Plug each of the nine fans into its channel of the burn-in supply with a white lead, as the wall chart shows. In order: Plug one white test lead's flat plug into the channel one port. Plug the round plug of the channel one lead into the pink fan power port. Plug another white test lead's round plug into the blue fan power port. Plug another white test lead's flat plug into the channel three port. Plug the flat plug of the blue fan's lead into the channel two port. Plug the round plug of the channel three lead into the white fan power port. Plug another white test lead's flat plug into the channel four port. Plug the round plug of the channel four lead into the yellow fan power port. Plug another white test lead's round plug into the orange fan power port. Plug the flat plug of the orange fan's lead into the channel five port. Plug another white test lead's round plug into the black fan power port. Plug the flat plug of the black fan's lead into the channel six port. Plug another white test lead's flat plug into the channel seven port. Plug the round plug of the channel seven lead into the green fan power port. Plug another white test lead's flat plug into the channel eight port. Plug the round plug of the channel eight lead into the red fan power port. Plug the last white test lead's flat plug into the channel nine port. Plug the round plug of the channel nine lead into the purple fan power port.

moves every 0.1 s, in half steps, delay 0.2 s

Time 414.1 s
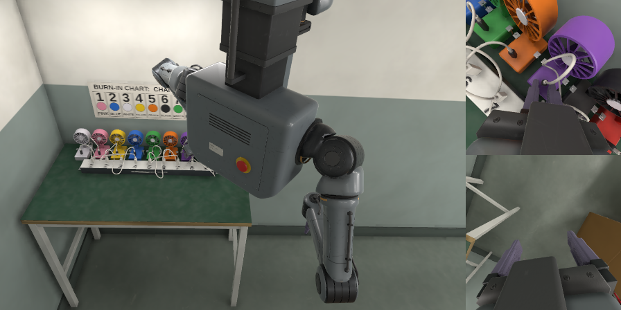C540 R598759442500600500576500435094e578701365 L459777582466582546581501558020e442652560

L510434485
L509432487
L507430490
L505430494
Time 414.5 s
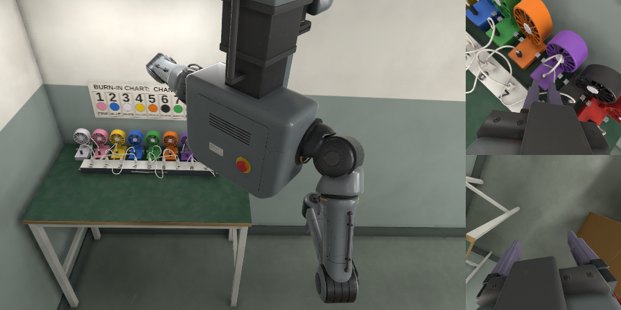C540 R598759442500600500576500435094e578701365 L462764578467583546581501558020e437646559

L503444495
L500460496
L500478500
hold
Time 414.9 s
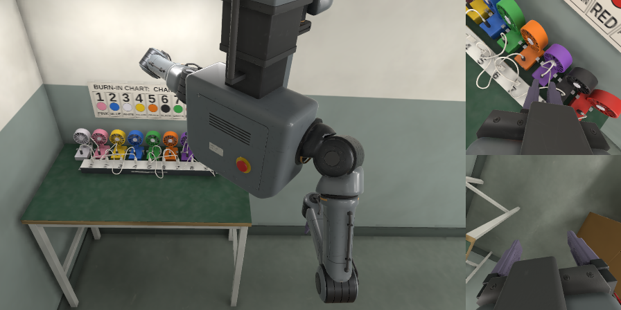C540 R598759442500600500576500435094e578701365 L464750576467583546581501558020e432641557

hold
hold
L495498484500504500540
L490494463500506500540
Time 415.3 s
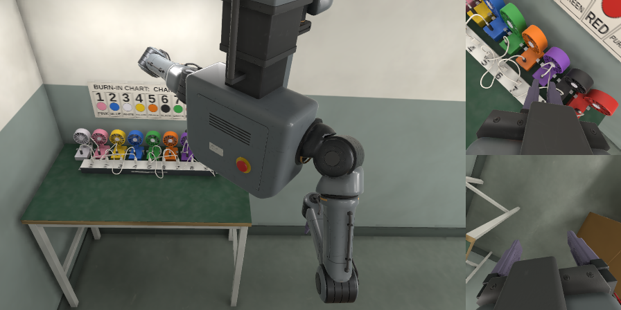C540 R598759442500600500576500435094e578701365 L464747576466582546581501558020e431640556

L483494442500508500540
L481494429500512500540
L479496424501512498540
L477498423502512501540
